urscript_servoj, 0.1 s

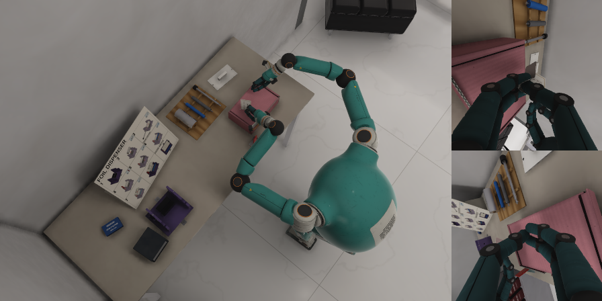R joints 101 67 -49 80 -75 64 -35, 683 -151 144, 35 62 -70, -23 -67 -70, 0, tips 0 -4 145, 12 6 146, -12 4 147. L joints 104 35 -52 107 -151 94 72, 626 -35 149, 81 -15 -56, 57 -4 82, 0, tips 0 0 141, 12 -2 145, -12 -2 146. Torso joints 341. Base. Camera 128 660 1981, 23 -24 -94, -76 -65 -2
servoj([1.7593, 1.1610, -0.8605, 1.3891, -1.3081, 1.1186, -0.6074]) # right
rq_move(255) # right
set_thumb([0.000, -0.004, 0.145]) # right
set_index([0.012, 0.006, 0.146]) # right
set_middle([-0.012, 0.004, 0.147]) # right
servoj([1.8139, 0.6162, -0.9150, 1.8728, -2.6277, 1.6326, 1.2575]) # left
rq_move(255) # left
set_thumb([0.000, 0.000, 0.141]) # left
set_index([0.012, -0.002, 0.145]) # left
set_middle([-0.012, -0.002, 0.146]) # left
set_torso([0.341])
set_base([0.000, 0.000, 0.0000])

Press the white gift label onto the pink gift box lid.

servoj([1.7587, 1.2038, -0.8806, 1.4233, -1.3187, 1.1265, -0.4437]) # right
set_thumb([0.000, -0.002, 0.144]) # right
set_index([0.012, 0.006, 0.145]) # right
set_middle([-0.012, 0.001, 0.146]) # right
servoj([1.8973, 0.5088, -0.9961, 1.7182, -2.6142, 1.5879, 1.2528]) # left
set_thumb([0.000, -0.022, 0.126]) # left
set_index([0.012, 0.018, 0.133]) # left
set_middle([-0.012, 0.021, 0.132]) # left
set_base([0.000, 0.000, 0.0001])
